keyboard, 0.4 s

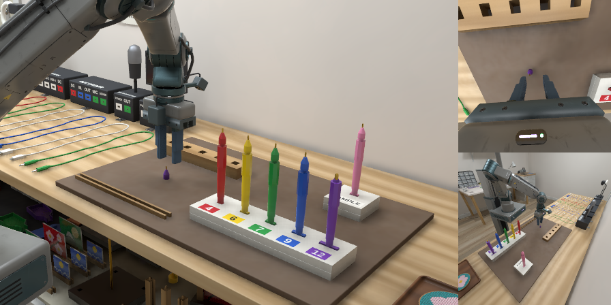R -115 410 1086, 0 100 -1, 77 0 -64, 34. Camera 1281, 1 35 94, 100 -3 0

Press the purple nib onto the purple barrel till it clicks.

> a6 f5 w6
